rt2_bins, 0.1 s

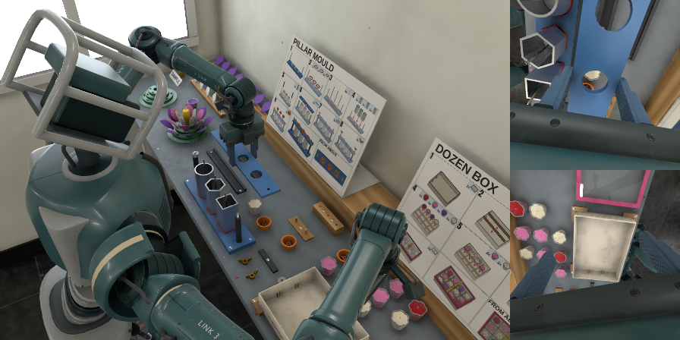R 395 -387 232, 0 0 -100, -94 -34 0, 110. L 422 160 170, 0 0 -100, 100 0 0, 56. Base. Camera -9 -725 992, 35 66 -66, 88 -48 -1

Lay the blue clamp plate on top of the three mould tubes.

0 128 128 128 128 128 128 0 124 128 128 128 128 128 149 128 128 128
